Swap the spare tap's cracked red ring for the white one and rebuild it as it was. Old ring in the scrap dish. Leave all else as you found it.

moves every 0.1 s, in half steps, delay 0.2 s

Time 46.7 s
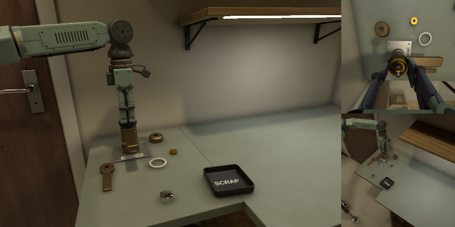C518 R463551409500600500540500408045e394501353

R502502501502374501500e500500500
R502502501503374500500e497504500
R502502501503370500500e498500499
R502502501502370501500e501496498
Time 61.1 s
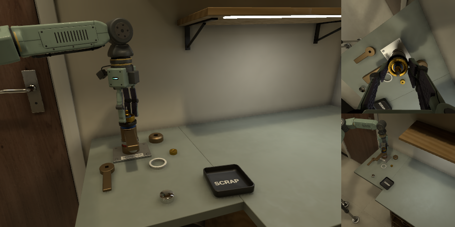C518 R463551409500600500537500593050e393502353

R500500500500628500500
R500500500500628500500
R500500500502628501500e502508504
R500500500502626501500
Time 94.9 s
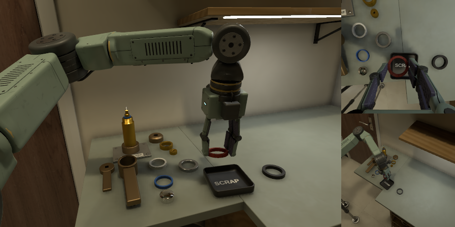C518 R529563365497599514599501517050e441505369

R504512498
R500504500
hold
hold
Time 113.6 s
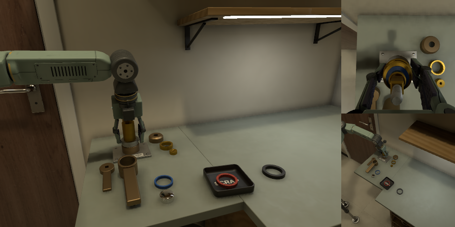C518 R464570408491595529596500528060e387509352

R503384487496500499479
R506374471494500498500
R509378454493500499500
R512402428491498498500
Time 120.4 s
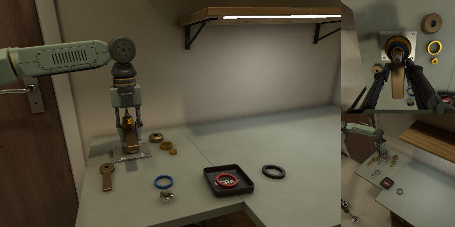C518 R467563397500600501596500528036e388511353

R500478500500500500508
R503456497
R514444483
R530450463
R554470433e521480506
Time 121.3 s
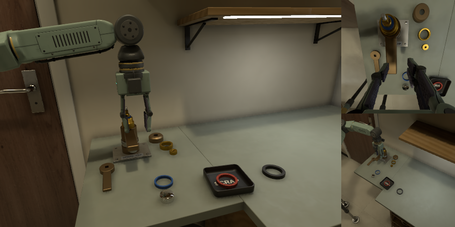C518 R477552385500600501596500528048e393504354

R553594435
R531590458497500497500
R514568483
R504540495
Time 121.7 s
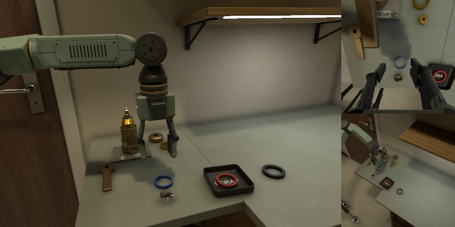C518 R491566367499600501596501528060e401505359

R501518498
R500504500
hold
hold
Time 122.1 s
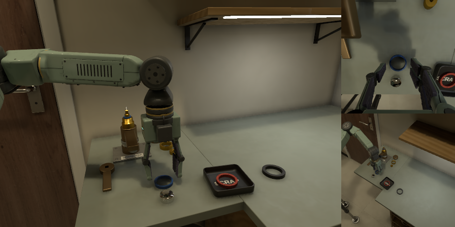C518 R493575365500600500596500528060e402508361

R502508501e502510504
R500516500e501514506
R500522500
R499520502500500500494
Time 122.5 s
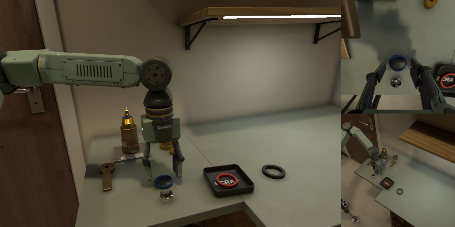C518 R493576365500600500596500528060e402509361

R500516500
R500510500
hold
hold
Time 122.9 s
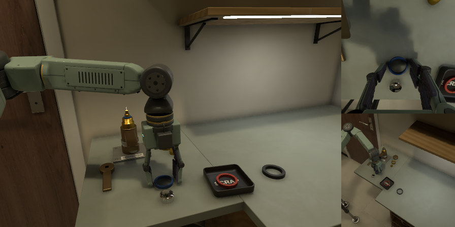C518 R493580365500600500596500528056e402511362

R500500500500500500488
hold
hold
hold
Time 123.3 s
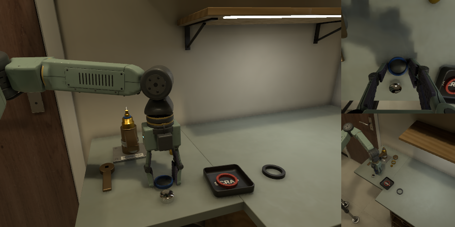C518 R493580365500600500596500528051e403512362

hold
R500500500500500500493
R500500500500500500504
hold
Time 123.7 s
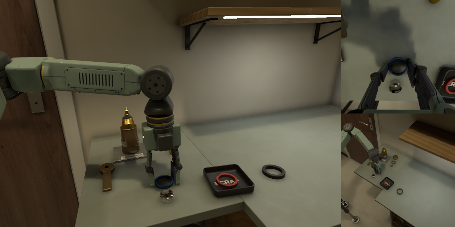C518 R493580365500600500596500528048e403512362

hold
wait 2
R499478502
R496454505
R488422518
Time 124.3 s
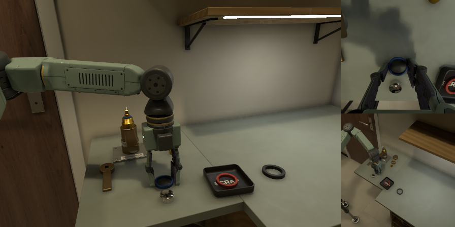C518 R493580365500600500596500528048e403512362

R478404534
R464396553
R454400566e478478477
R447406578
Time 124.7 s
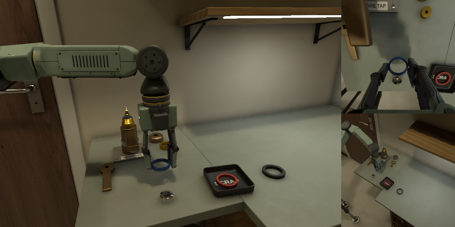C518 R490566369500600500596499528048e400506359

R445418584
R440428590
R436436595
R436450595
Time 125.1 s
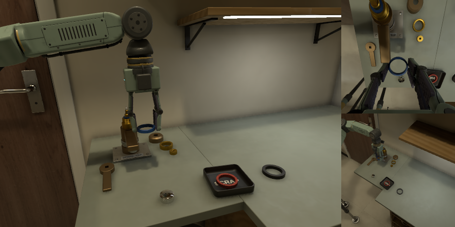C518 R480547383501600499596499528048e396502355

R437462593
R453488570
R468506546
R485512521
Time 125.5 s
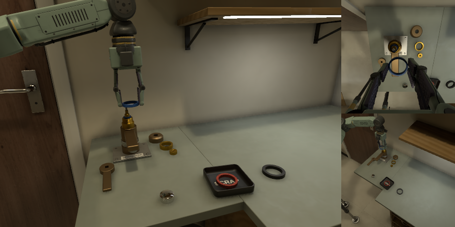C518 R468536402501600499596499528048e396500354

hold
hold
hold
R500514500
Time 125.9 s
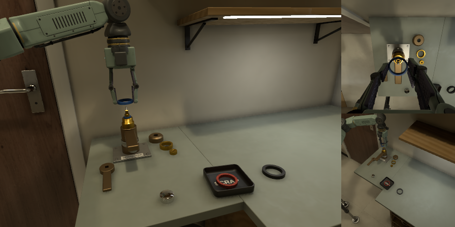C518 R463537409500600500596500528047e396501354

R500532500
R500546500
R502552501
R500556500
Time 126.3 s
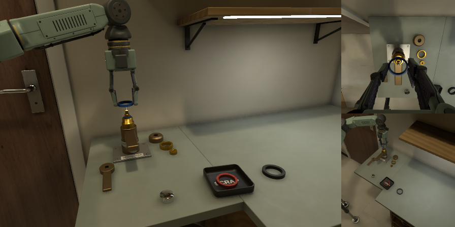C518 R463540409500600500596500528047e395502354

R500556500e489534507
R500550500
R500540500
R500524500
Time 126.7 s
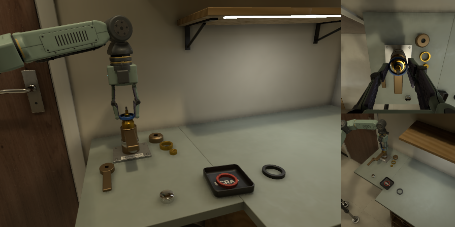C518 R463551409500600500596500528047e393507355

R500512500500500500510
R500504500500500500504
R500504500
hold
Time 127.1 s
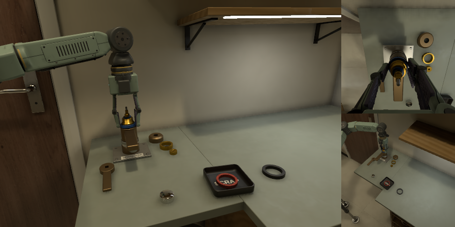C518 R463556409500600500596500528048e392511356

hold
hold
R501478498500498500508
R507456495
R525440476500496500500
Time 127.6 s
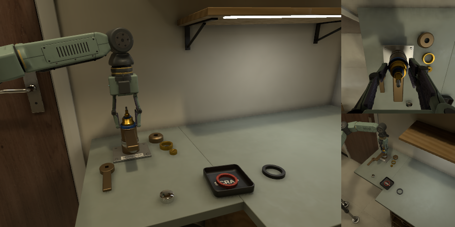C518 R463557409500600500596500528052e392511356

R548440454500492500511
R573454433500488500500
R589476425500484500500
R600500424500484500500
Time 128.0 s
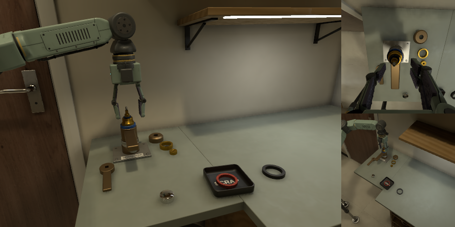C518 R468546404500600500595500531063e394505355

R609516429500482500500
R612528439497482500500
R616536450498482499500e585504538
R616544463498482499500e590536548
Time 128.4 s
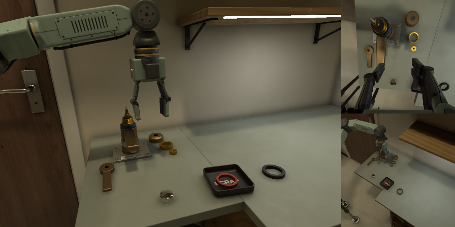C518 R488545389500600501591500542067e404499358

R616548468500484497500e598538544
R616546471501484498500e601524531
R621540469501482498500
R622538470501482498500
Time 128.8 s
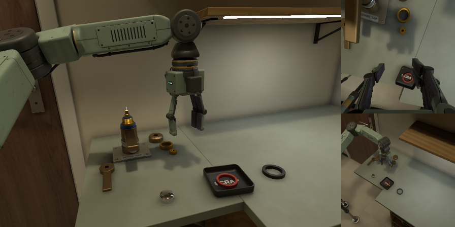C518 R511553380500600500585501553067e423502366

R624536472500482497500
R623534476501484498500
R620534482501484498500
R621540490501484498500
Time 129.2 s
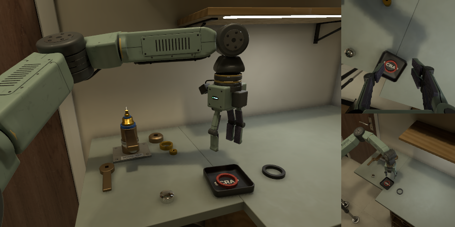C518 R536561374500600500578501563067e446505369

R610546502500486497500
R579546508501492498500
R545542508501496498500
R518526507
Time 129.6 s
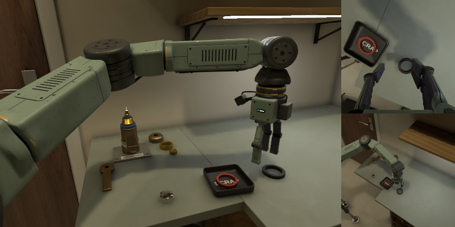C518 R560569371499600499571501571067e470510366

R506514505
hold
hold
R499500502
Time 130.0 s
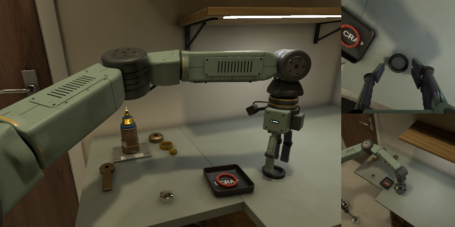C518 R566575372500600500569500572067e476513364

hold
hold
R500508500
R500518500
R500524500
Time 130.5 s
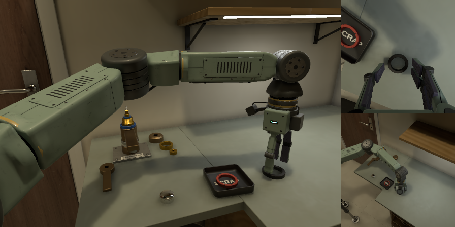C518 R566575372500600500569500572067e476514365

R500522500500500500494
R500514500
R500508500
hold
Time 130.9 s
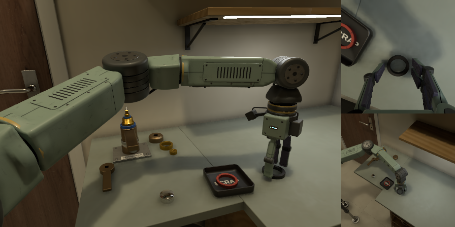C518 R566579372500600500569500572066e476515365

R500502500
R500500500500500500489
hold
hold
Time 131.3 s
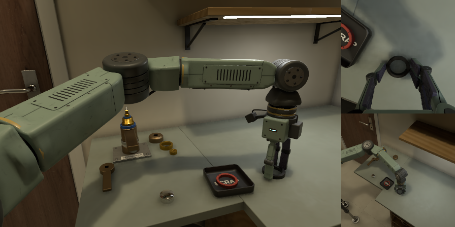C518 R566580372500600500569500572061e476516365

hold
hold
R500500500500500500493
R500500500500500500504
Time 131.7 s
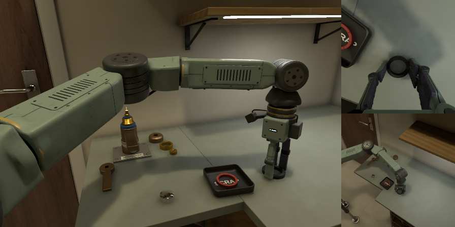C518 R566580372500600500569500572054e476516365

hold
hold
hold
hold
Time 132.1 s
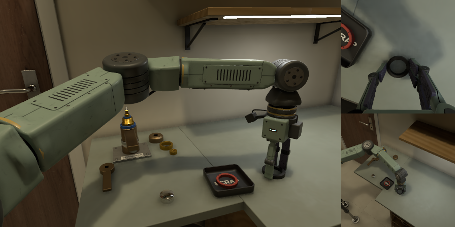C518 R566580372500600500569500572054e476516365

R492480501
R475458503500502500500
R440442508500506500500
R406442511500512500500e405470521
R382442518500516500500
R374448519499518502500
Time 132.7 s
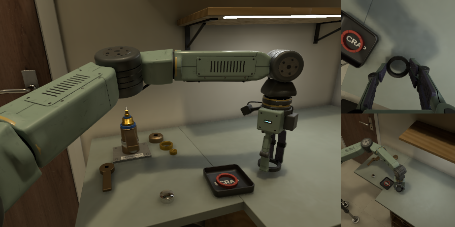C518 R561574373500600500571500571054e470512366

R371450519497518503500
R370450520497520503500
R371446522499520502500
R371446522499520502500
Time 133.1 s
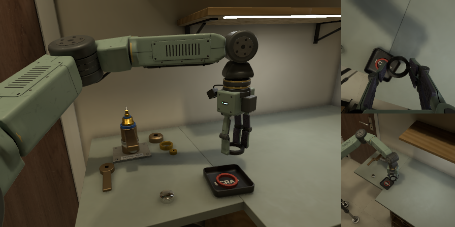C518 R536562376501600501578499562054e446505369

R373442523499518502500e391490476
R379440528499518502500
R382446543499520502500
R382450559499520502500
